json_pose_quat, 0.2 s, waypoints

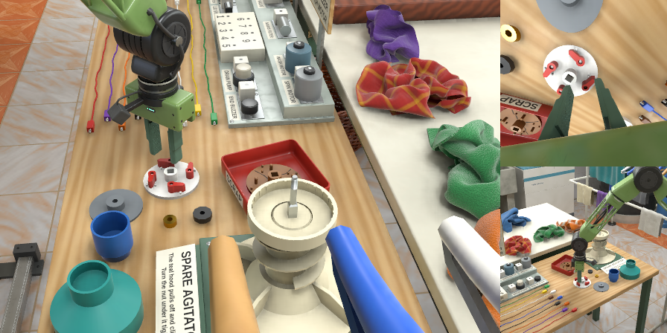R 844 221 38, 0 0 -100, -34 94 0, 36. Camera 480 -495 665, 47 61 -64, 79 -61 1
{"arm": {"position": [0.844, 0.221, 0.038], "rotation": [0.001, 0.172, -0.985, 0.001], "gripper": 0.036}}

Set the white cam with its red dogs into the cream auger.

{"arm": {"position": [0.842, 0.215, 0.039], "rotation": [0.001, -0.001, -1.000, 0.001]}}
